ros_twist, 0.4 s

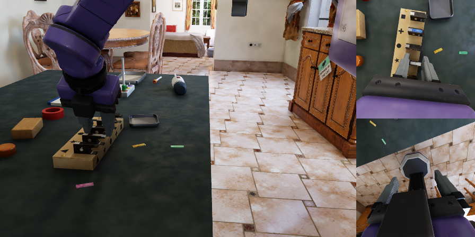R 353 -62 281, 0 0 -100, 0 -100 0, 94. L 598 171 60, 14 -48 -87, -99 -13 -8, 33. Camera 318 694 284, 21 -92 -34, -97 -23 2

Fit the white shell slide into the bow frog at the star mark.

right_twist: {linear: {x: 0.000, y: 0.000, z: 0.000}, angular: {x: 0.00, y: 0.00, z: 0.00}}
right_gripper: {position: 0.094}
left_twist: {linear: {x: 0.017, y: 0.002, z: 0.000}, angular: {x: 0.00, y: 0.00, z: 0.00}}
left_gripper: {position: 0.032}
